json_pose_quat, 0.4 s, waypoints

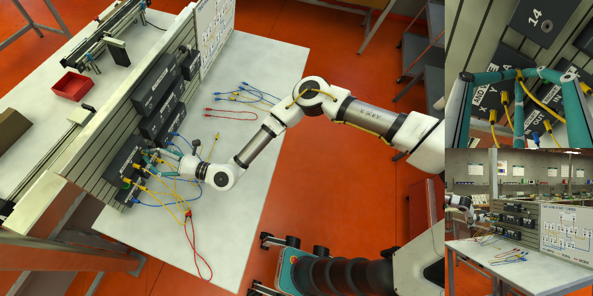R 823 -127 216, 99 -4 -13, -13 0 -99, 8, tips 0 -9 198, 9 6 199, -10 6 198. Base. Camera 471 135 899, 14 -47 -87, -95 -32 2
{"arm": {"position": [0.823, -0.127, 0.216], "rotation": [0.455, -0.520, 0.543, -0.477], "gripper": 0.008, "thumb": [0.000, -0.009, 0.198], "index": [0.009, 0.006, 0.199], "middle": [-0.010, 0.006, 0.198]}, "base": [0.000, 0.000, 0.000]}

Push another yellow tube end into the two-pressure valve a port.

{"arm": {"position": [0.822, -0.127, 0.216], "gripper": 0.029, "thumb": [0.000, -0.024, 0.198], "index": [0.020, 0.012, 0.199], "middle": [-0.020, 0.012, 0.198]}}
